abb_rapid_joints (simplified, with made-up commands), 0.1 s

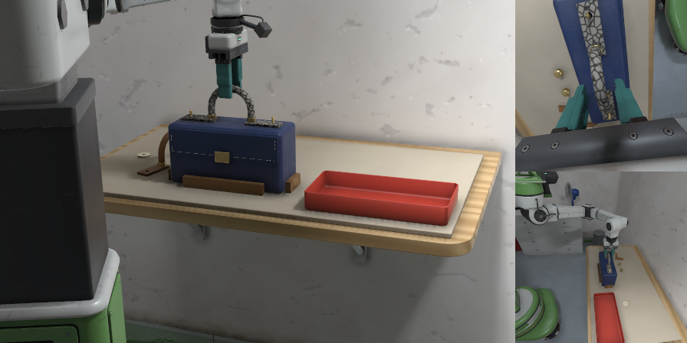R joints -18 80 85 104 -81 -97 -150, 691 -252 218, 0 0 -100, -91 42 0, 40. Torso joints 430. Base. Camera -962 -239 595, 95 -4 -32, -5 -100 -3
MoveAbsJ [-18.0,80.0,85.5,103.8,-81.4,-96.5,-150.2], v10, fine, tool0;
g_MoveTo 39.6;
Set_torso [430.2];
Set_base [0.0,0.0,0.0];

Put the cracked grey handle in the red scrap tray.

MoveAbsJ [-18.2,79.8,85.6,103.9,-81.2,-96.4,-150.1], v30, fine, tool0;
g_MoveTo 0.0;
